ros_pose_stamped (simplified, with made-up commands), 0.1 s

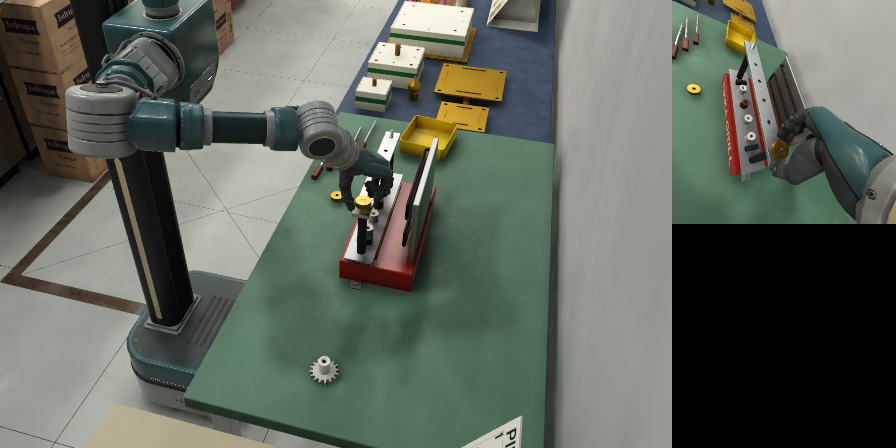R 540 -229 198, 2 0 -100, 64 77 1, 38, tips 15 20 124, 24 73 126, 6 73 125, -10 40 66, -21 39 59. Base. Camera 733 -1131 918, -20 74 -65, 96 27 1
pose: {position: {x: 0.5395, y: -0.2288, z: 0.1984}, orientation: {x: 0.339, y: 0.941, z: 0.003, w: 0.007}}
gripper: {position: 0.0377}
thumb: {thumb_x: 0.0153, thumb_y: 0.0203, thumb_z: 0.1241}
index: {index_x: 0.0243, index_y: 0.0729, index_z: 0.1255}
middle: {middle_x: 0.0060, middle_y: 0.0731, middle_z: 0.1251}
ring: {ring_x: -0.0098, ring_y: 0.0405, ring_z: 0.0662}
little: {little_x: -0.0212, little_y: 0.0393, little_z: 0.0595}
base: {forward: 0.0000, left: 0.0000, turn_left: 0.000}

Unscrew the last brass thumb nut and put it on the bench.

pose: {position: {x: 0.5396, y: -0.2292, z: 0.1977}, orientation: {x: 0.347, y: 0.938, z: 0.003, w: 0.007}}
gripper: {position: 0.0380}
thumb: {thumb_x: 0.0152, thumb_y: 0.0204, thumb_z: 0.1241}
index: {index_x: 0.0243, index_y: 0.0721, index_z: 0.1255}
ring: {ring_x: -0.0098, ring_y: 0.0404, ring_z: 0.0663}
little: {little_x: -0.0210, little_y: 0.0394, little_z: 0.0595}
base: {forward: 0.0001, left: 0.0000, turn_left: 0.000}
